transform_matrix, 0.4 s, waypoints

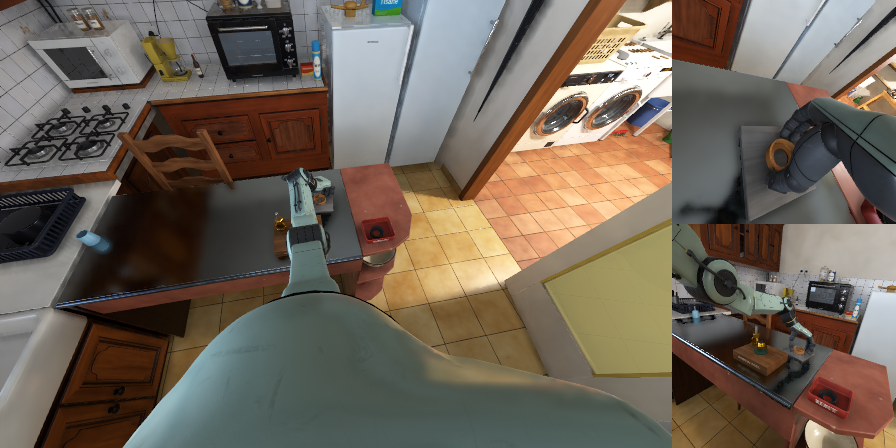R 824 -104 31, 0 0 -100, 65 -76 0, 66, tips 19 14 149, 27 98 150, 5 101 150, -16 100 146. Camera 100 -17 852, 55 -13 -82, -23 -97 0
matrix: 0.761 0.649 0.000 0.824 0.649 -0.761 -0.001 -0.104 -0.001 0.001 -1.000 0.031; gripper: 0.066; thumb: 0.019 0.014 0.149; index: 0.027 0.098 0.150; middle: 0.005 0.101 0.150; ring: -0.016 0.100 0.146

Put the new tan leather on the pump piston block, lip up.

matrix: 0.761 0.649 -0.001 0.824 0.649 -0.761 0.000 -0.104 -0.001 -0.001 -1.000 0.030; gripper: 0.053; thumb: 0.019 0.020 0.149; index: 0.027 0.090 0.150; middle: 0.005 0.093 0.150; ring: -0.016 0.091 0.146
